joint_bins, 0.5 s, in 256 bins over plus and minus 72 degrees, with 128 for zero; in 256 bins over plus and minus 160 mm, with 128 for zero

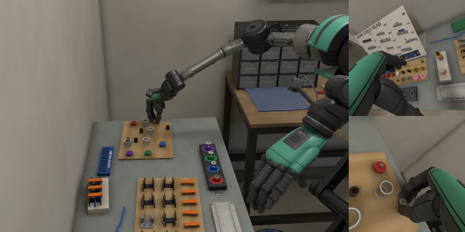R joints 71 78 -95 67 -126 53 -92, 434 -690 22, 1 0 -100, 23 -97 0, 9, tips 14 35 125, 24 59 126, 6 59 125, -10 40 66, -21 39 60. L joints 66 34 -32 101 42 -103 34, 564 192 321, 0 0 -100, -100 0 0, 96, tips 15 12 123, 21 -106 124, 4 -106 125, -13 -107 122, -28 -104 102. Torso joints 283. Base. Camera 1029 693 827, -39 -79 -47, -90 44 0

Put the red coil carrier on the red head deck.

129 129 128 130 128 129 128 0 128 132 127 127 126 128 128 129 127 128 128 126 128 128 126 128 128 128 128 128 128 128 255 128 128 128 128 128 128 128 128 128 128 128 128 128 128 128 128 128 128 128
